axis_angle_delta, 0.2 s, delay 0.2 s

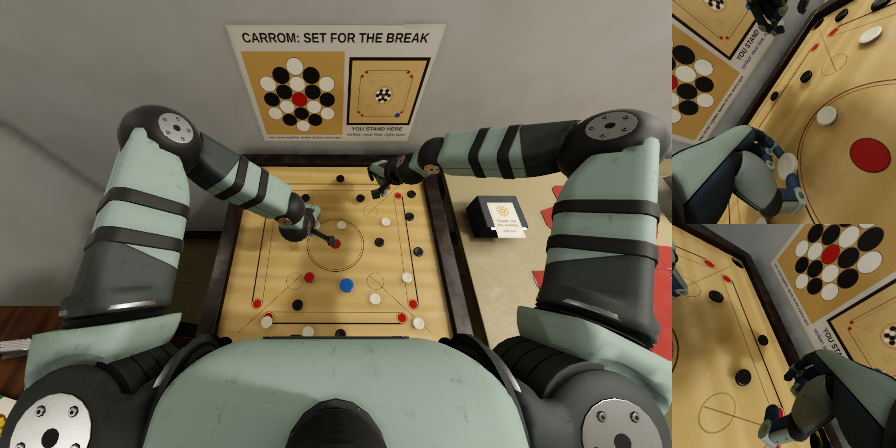R 559 -121 91, 0 -1 -100, 92 40 -1, 23, tips 13 13 91, 14 61 91, 5 36 62, -8 34 55. L 462 64 23, 0 0 -100, -99 17 0, 14, tips 14 -21 90, 14 -58 91, 6 -37 55, -8 -35 49. Base. Head 0 62. Camera 120 -1 682, 47 0 -88, 0 -100 0

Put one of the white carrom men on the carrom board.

right position: 1.3 2.9 -6.2; rotation: -0.02 -0.04 1.00 5.2; gripper: 2.1; thumb: 0.1 0.3 -0.1; index: 0.0 0.1 0.0; middle: 0.0 0.0 0.0; ring: 0.0 -0.1 0.0
left position: -1.9 -1.0 -0.8; rotation: -0.08 0.02 -1.00 4.7; gripper: 0.0; thumb: 0.0 -0.3 -0.1; index: 0.1 0.4 -0.1; middle: 0.0 -0.1 -0.1; ring: 0.0 -0.1 -0.1
base: 0.0 0.0 0.0
